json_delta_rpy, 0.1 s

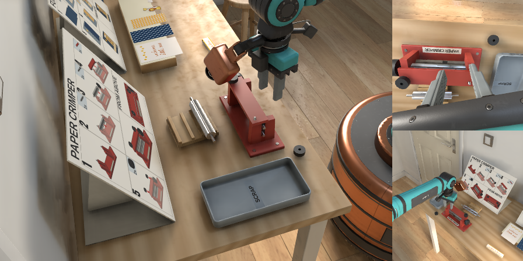R 652 -29 139, -1 1 -100, -14 99 1, 40. Camera 1067 576 765, -24 -65 -72, -91 42 -7

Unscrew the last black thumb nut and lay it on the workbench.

{"arm": {"position": {"x": 2.1, "y": -8.9, "z": 1.1}, "rotation": {"roll": 0.1, "pitch": -0.2, "yaw": -12.5}}}
